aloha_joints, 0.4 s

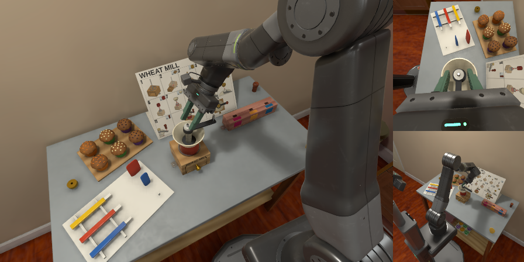R joints -8 40 78 36 68 71, 552 141 233, -11 53 -84, 98 21 0, 42. Torso joints 526. Base. Camera 116 281 764, 58 -22 -79, -38 -93 -1
[-0.148, 0.697, 1.364, 0.620, 1.195, 1.241, 0.38, 0.526, 0.000, 0.000, 0.000]

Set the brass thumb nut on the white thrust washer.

[-0.287, 0.815, 1.162, 0.510, 1.419, 1.025, 0.51, 0.526, 0.000, 0.000, 0.000]
